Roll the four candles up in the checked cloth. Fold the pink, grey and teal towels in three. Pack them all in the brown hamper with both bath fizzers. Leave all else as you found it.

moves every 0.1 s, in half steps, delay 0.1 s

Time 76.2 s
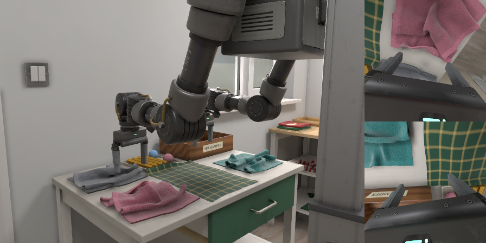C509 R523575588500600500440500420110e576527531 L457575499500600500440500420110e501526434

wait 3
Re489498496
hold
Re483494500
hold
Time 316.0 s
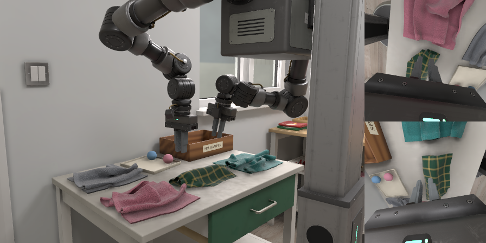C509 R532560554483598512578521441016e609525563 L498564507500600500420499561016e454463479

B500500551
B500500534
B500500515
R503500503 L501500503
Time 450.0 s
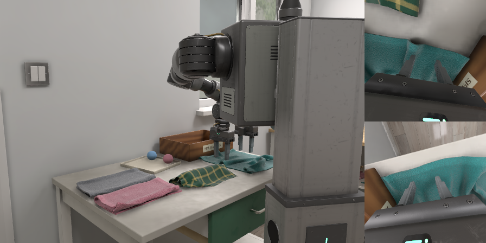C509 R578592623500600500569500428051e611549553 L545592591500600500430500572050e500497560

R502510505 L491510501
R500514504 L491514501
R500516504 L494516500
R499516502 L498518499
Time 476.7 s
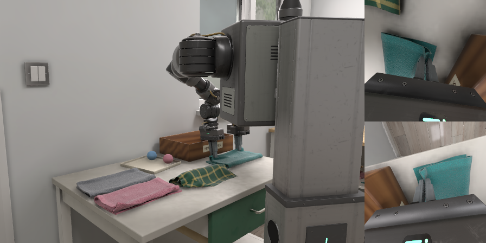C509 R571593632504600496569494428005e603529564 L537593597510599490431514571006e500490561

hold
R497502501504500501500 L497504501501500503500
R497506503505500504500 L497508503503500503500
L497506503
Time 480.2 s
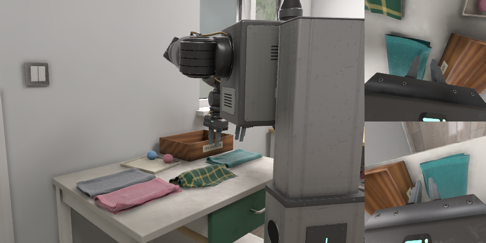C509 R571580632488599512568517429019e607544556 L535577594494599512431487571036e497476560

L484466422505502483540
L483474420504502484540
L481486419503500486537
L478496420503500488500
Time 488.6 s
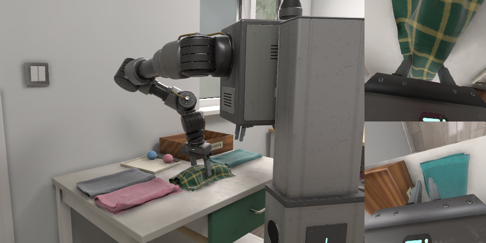C509 R571580632488599512568517429019e607544556 L520594540518597518430500572060e452497539

L500502500500500500504
L500502500500500500504
L501502498500500500504
L503500499498500499504
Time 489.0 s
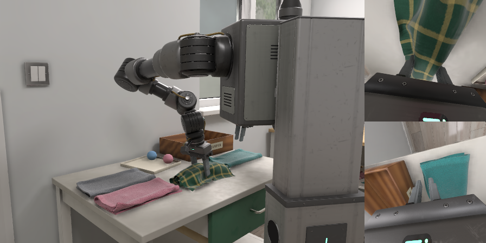C509 R571580632488599512568517429019e607544556 L520594540518597518430499572050e452497539

L503500499498500499504
hold
L500500500
hold
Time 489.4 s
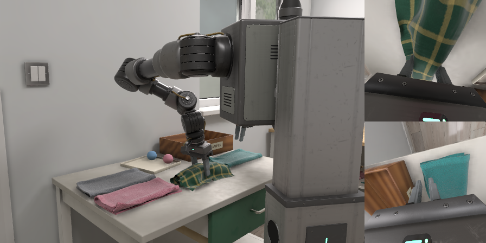C509 R571580632488599512568517429019e607544556 L520594540518597518430500572048e452497539

hold
L500498500
L500494500
L500490500
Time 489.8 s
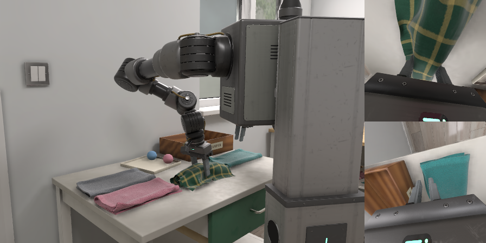C509 R571580632488599512568517429019e607544556 L520594540518597518430500572048e452497539

L502488501
L503486499501500498500
L501486498
L500486500
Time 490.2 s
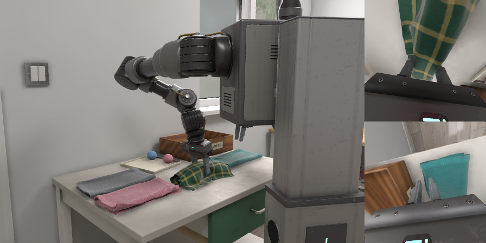C509 R571580632488599512568517429019e607544556 L520592540519597518430500572048e452495540

L500486500
L500486500
L500490500
L500494500
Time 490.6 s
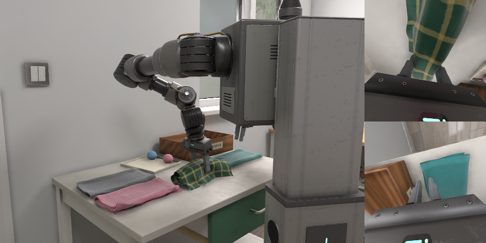C509 R571580632488599512568517429019e607544556 L520589540519597518430501572048e452493540

hold
hold
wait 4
L501492498
L500482500
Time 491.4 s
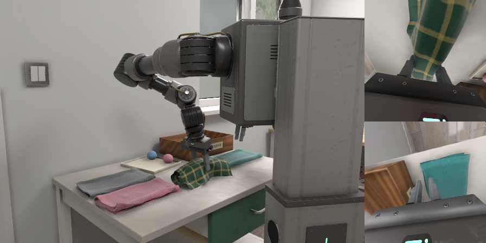C509 R571580632488599512568517429019e607544556 L520588540519597518430501572048e452493540

L502472501502502501500
L501466503
L499466502
L499466504
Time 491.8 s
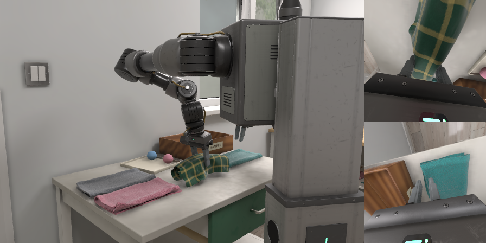C509 R571580632488599512568517429019e607544556 L520583540519596518431500572048e452488541

L499468502
L500468504e509462510
L503470510e509462506
L503470514
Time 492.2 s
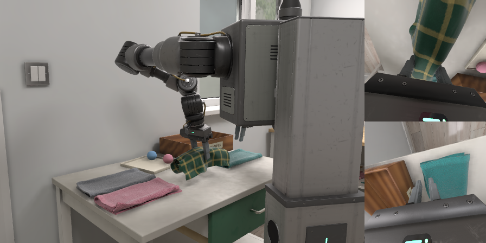C509 R571580632488599512568517429019e607544556 L520576541519596518431500572048e453481541

L502472516
L503472520
L503474525
L504476527
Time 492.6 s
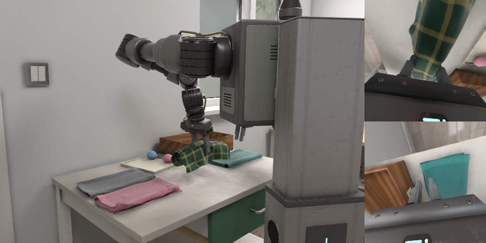C509 R571580632488599512568517429019e607544556 L520571545519596518431500572048e454475541

L503480525
L503486519
L502492512
hold
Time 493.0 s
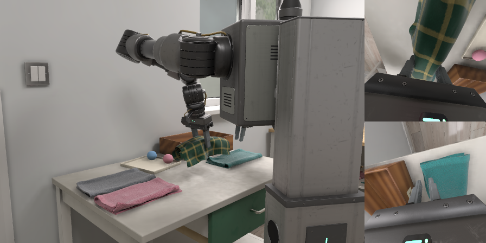C509 R571580632488599512568517429019e607544556 L521568550519597518431500572048e454471541

hold
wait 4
L502494512
L504490527
L507484548501500503500
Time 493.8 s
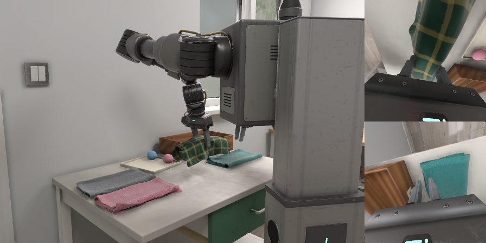C509 R571580632488599512568517429019e607544556 L521567551519596518431500572048e454471541

L508482559
L510480567e518480509
L510480567502498501500e520480510
L507482568e520484510
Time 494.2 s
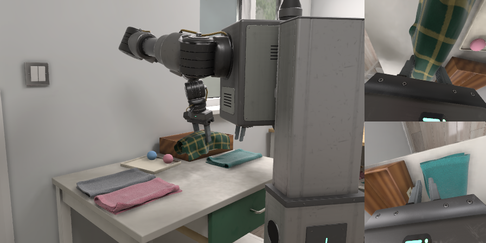C509 R571580632488599512568517429019e607544556 L523564562518597518431499572048e457467542

L505484567502500501500e520490510
L504486566502500501500e520492510
L504486566
L504488566502500501500
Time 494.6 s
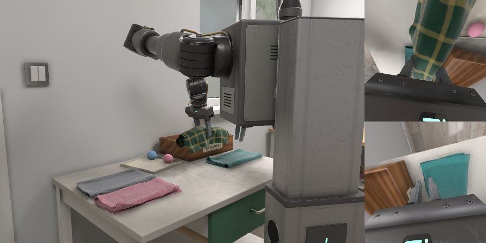C509 R571580632488599512568517429019e607544556 L524561576517597519430498572048e461465544

L501490567
L501494567503500503500
L501496567
L500498569e532500517
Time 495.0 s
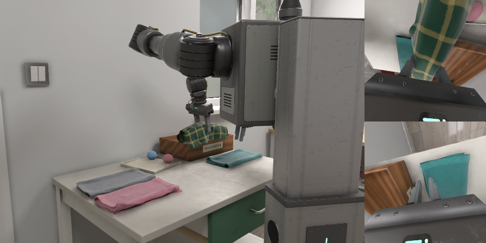C509 R571580632488599512568517429019e607544556 L524560590516597520430497572048e466465547

L499498571
L498496575502500501500
L497496576504500501500
L495498576
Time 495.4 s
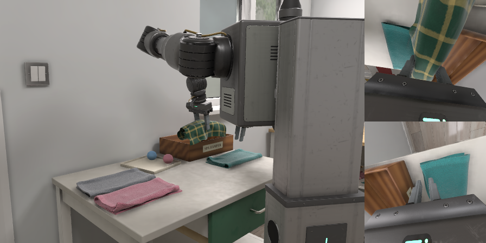C509 R571580632488599512568517429019e607544556 L524559605516597520431496572048e473466551

L496498574
L496498569
L492496568504500501500e551508518
L490498563
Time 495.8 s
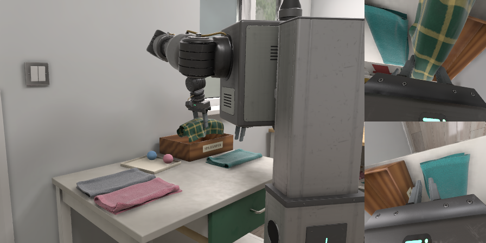C509 R571580632488599512568517429019e607544556 L523559620515597521431495572048e482470556

L488498558503500503500
L486502550
L484508545
L482522540504498501500
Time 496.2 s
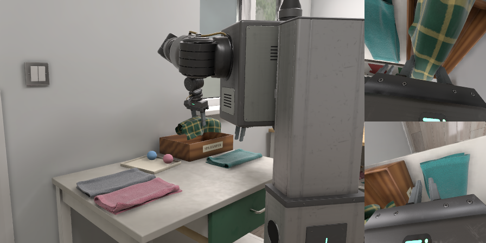C509 R571580632488599512568517429019e607544556 L521560632514596522431493572048e493473559

L481534536
L485534526
L490524520501500503500
L494512509
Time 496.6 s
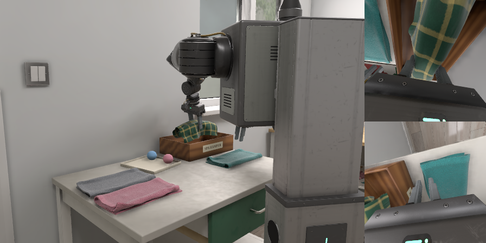C509 R571580632488599512568517429019e607544556 L517566640513596524430492571048e501482561

L499502502502500501500
hold
hold
L498498499
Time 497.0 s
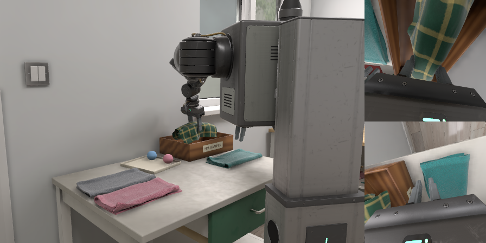C509 R571580632488599512568517429019e607544556 L517568641512596524430491571048e503484561

hold
hold
hold
L500506500
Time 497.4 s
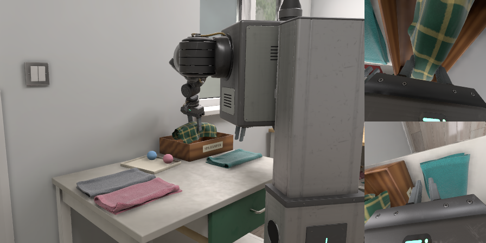C509 R571580632488599512568517429019e607544556 L516568641513596524430491571048e503484561

L501516503
L503530503501502503500
L505538504
L504546501
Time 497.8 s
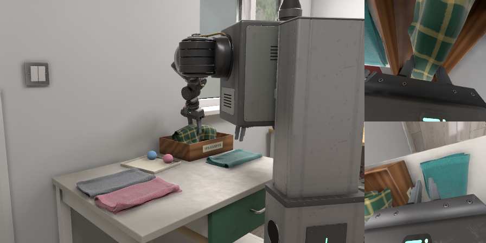C509 R571580632488599512568517429019e607544556 L517572642512596525431490572048e505488562

L500546500
L501542498
L501536498
L507532492497500497500
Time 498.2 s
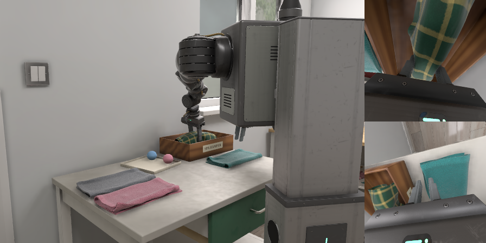C509 R571580632488599512568517429019e607544556 L517581642512596525431490572048e509496561

L513528488494500493500
L517520485494500493500
L516516483493498495500
L516512481495500496500
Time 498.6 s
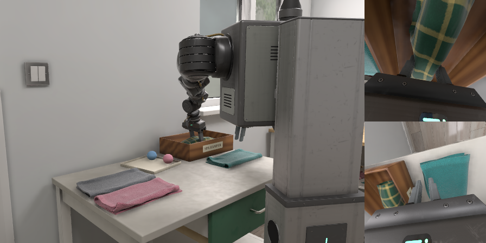C509 R571580632488599512568517429019e607544556 L520587639515597521431495572048e512503560

L516510481495500496500
L515504484495500496500
L512502487497500497500
L507498492
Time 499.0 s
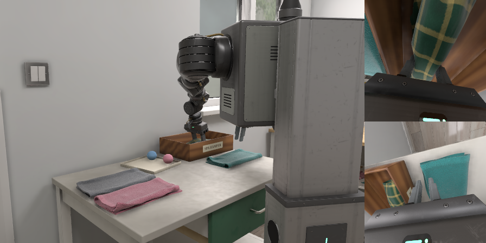C509 R571580632488599512568517429019e607544556 L523589636518597518431500572048e511503560

hold
hold
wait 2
L503500499
L503502499
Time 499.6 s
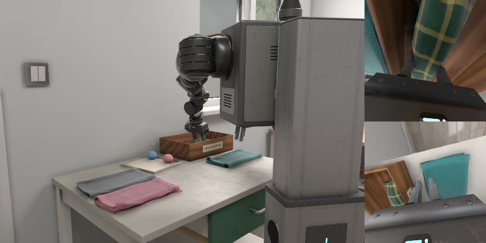C509 R571580632488599512568517429019e607544556 L523589635518597518431500572048e510502560

L503504499
L503504499502500501500
L503504499
L501504498502500501500
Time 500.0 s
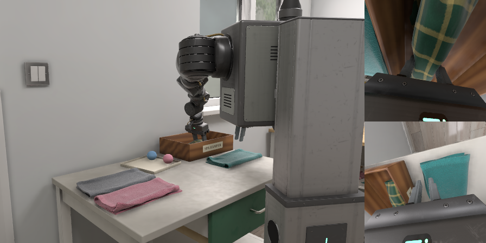C509 R571580632488599512568517429019e607544556 L524590635518597518431500572048e510502560

L501506498
L503504499
hold
hold
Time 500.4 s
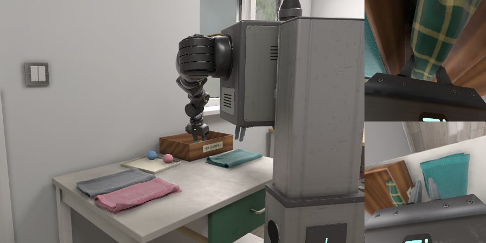C509 R571580632488599512568517429019e607544556 L524592635518597519431499572048e510503560

hold
hold
hold
L498504499502500501510
L498506499502500501508
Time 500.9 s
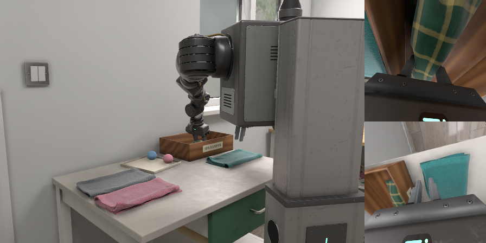C509 R571580632488599512568517429019e607544556 L524591635518597519431499572048e510503560

L498506499
hold
hold
hold
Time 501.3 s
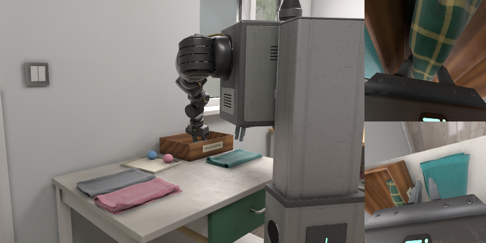C509 R571580632488599512568517429019e607544556 L524593635518596520431498572056e509503560

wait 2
L500502500500500500507
L500504500
L500504500
hold
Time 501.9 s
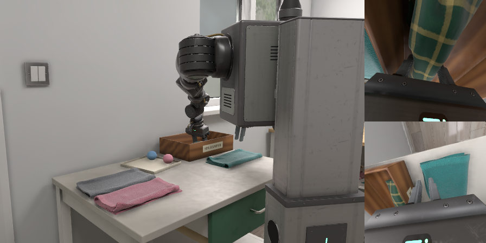C509 R571580632488599512568517429019e607544556 L524593635518596520431498572063e510504560

hold
hold
hold
L501502498499498502506
L501504498
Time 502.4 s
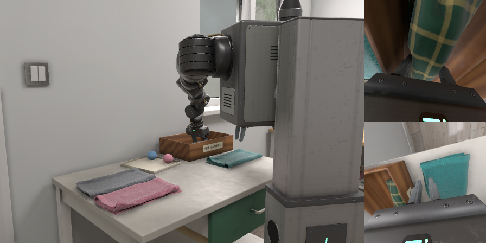C509 R571580632488599512568517429019e607544556 L524593635517597520431498572063e510504560

L501506498
L500506500
hold
L500500500
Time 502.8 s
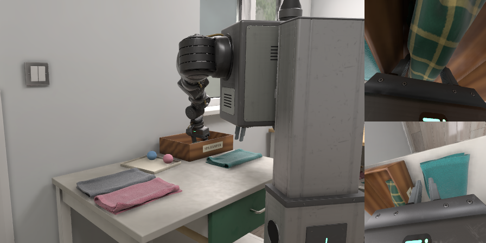C509 R571580632488599512568517429019e607544556 L524595635517597519430498571069e511505560

hold
hold
hold
hold
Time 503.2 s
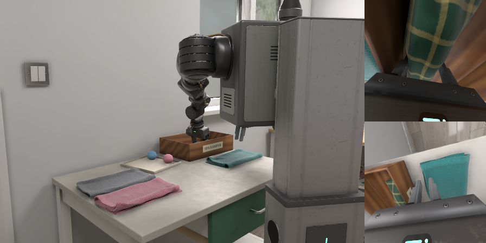C509 R571580632488599512568517429019e607544556 L524594635517597519430498571069e511505560

hold
hold
hold
L500496500500500500504
L500492500
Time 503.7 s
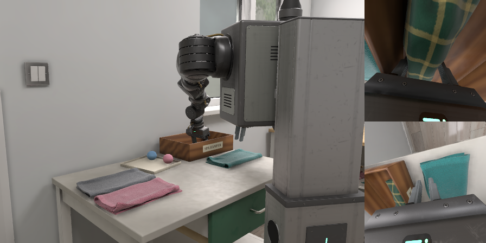C509 R571580632488599512568517429019e607544556 L524594635517597519430498571069e511505560

L498488499498502499500
L498484499499502497500
L498480499
L494476498
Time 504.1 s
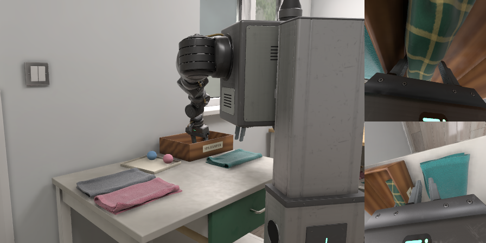C509 R571580632488599512568517429019e607544556 L524592635517597519431499572073e510503560

L493472495502500501500
L493468497
L492464499503500503500
L493466501502500505500
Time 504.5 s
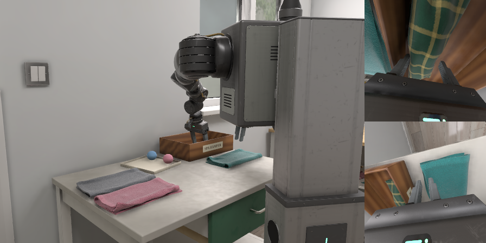C509 R571580632488599512568517429019e607544556 L522587634517596520431498572073e504497561

L488464508508500507500
L484466513511500511500
L481470516511500511500
L487480512510500508500
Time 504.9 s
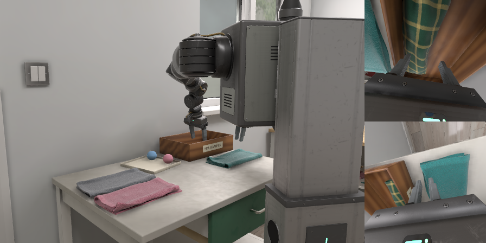C509 R571580632488599512568517429019e607544556 L520579636512596525431490571073e499490561

L491488507
hold
L500500500
hold
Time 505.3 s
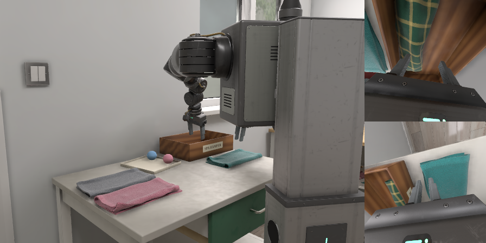C509 R571580632488599512568517429019e607544556 L518577638509595529431485571073e497488561

hold
hold
R498498499500498500534 L502482494500500504496
R499498497 L508462486501500507500
R499496497502500501500 L515452474503500510500
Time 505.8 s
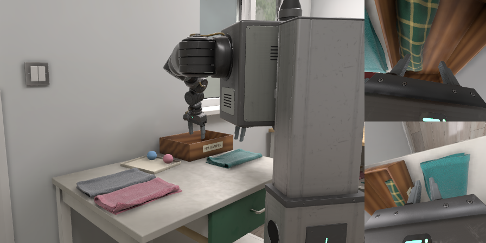C509 R571580632488599512569517430029e607544556 L518575637507595529432483571073e497487561

R498496495 L520458461500500511496
R497494497 L526474446498498510500
R497496497 L531490433495498507496
R496496499 L535500424493498506500e485476494
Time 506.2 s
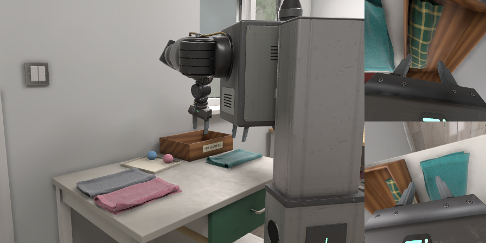C509 R571579631488598513569518429053e607545555 L523568628500596529432479570062e493478560

R494498498 L534500421494498504496e491478496
R495498496 L535504424494498504500
L536512428492500503496
R497500497 L533530435491500501500
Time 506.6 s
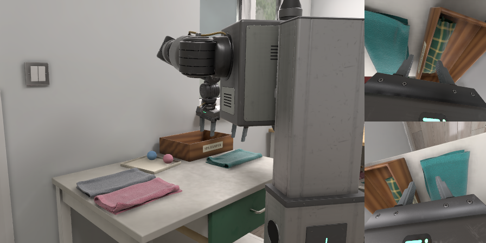C509 R570579631488598513569518429053e607544555 L530568612497597526432479570054e490474559

R496502499 L532546442490500498500
R496502499 L525550454491498496500
R497502497 L519540469493500495500
L509522482495500496500
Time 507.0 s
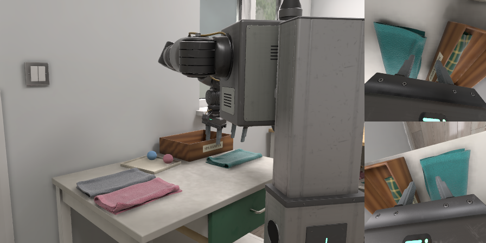C509 R569579630488598513569518429053e606545555 L536577601498598520431484571054e492479559

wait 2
L500500500
hold
R502500501 L502500501
R506500500 L506500502 B500500502
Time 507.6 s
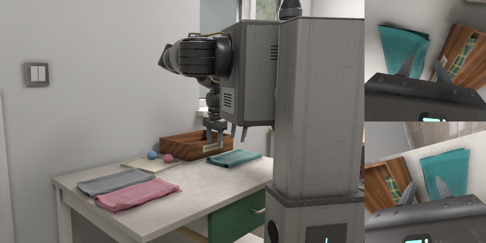C509 R569579630488598513569518429053e606545554 L537578600499598518431486571054e491482559

R508500501 L508500501500502500500 B500500506
R509498499500502500500 L508500501 B500500509
R511498500 L507500503500502500500 B500500512
R517500500500504500500 L513500505500504500500 B500500514
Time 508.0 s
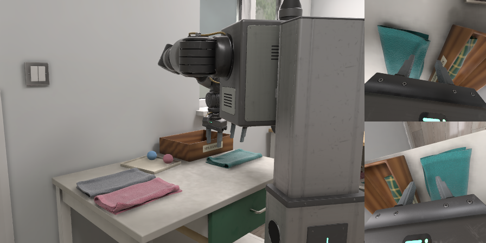C509 R568579630488598513569518430053e606545555 L536578600499598518431486571054e491482559

R525502502500504500500 L519498506 B500500517
R532500502500506500500 L526498506500504500500e530494506 B500500518
R538500502500506500500 L531500508500506500500 B500500520
R542500502500506500500 L534500512500508500500 B500500522
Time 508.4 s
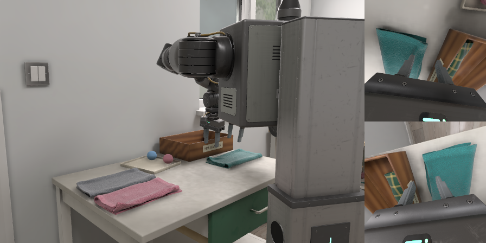C509 R565579630487598513570518431053e604547556 L533578599498598518429486569054e490482555

R544498503500508500500 L536498512500508500500 B500500523
R548500504498508499500 L540500512500508500500 B500500523
R552502504498508499500 L544500514502508501500 B500500523
R554500505500510500500 L546500514500510500500 B500500524
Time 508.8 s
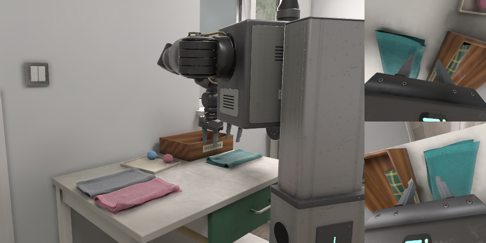C509 R563579630487598512571518432053e602550557 L532578598498598518429486569054e492482551

R555500503500510500500 L546500514500510500500 B500500524
R552500504500508500500 L544500514500510500500 B500500522
R554500505501508498500e534510501 L544498514500510500500 B500500521
R554498505501510498500 L542498513500508500500 B500500520
